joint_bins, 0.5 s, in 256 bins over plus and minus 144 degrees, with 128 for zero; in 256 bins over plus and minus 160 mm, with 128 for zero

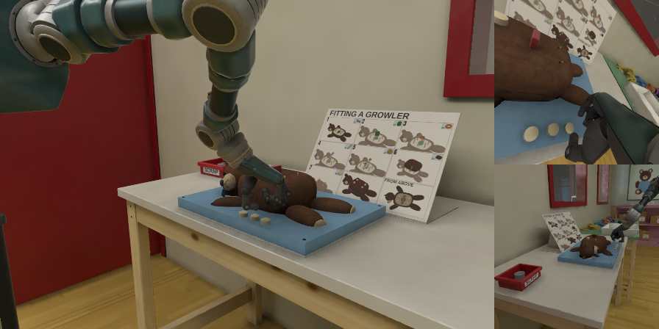R joints 47 93 -92 128 19 -65 115, 330 -418 30, -1 -1 -100, 64 -77 0, 20, tips 17 23 106, 17 71 108, 6 44 74, -10 41 66, -21 39 59. Torso joints 755. Base. Camera -388 -809 308, 84 51 -20, 52 -86 -2

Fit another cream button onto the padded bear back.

126 125 126 125 124 130 132 53 128 128 128 128 128 128 128 128 128 128 128 128 128 128 128 128 128 128 128
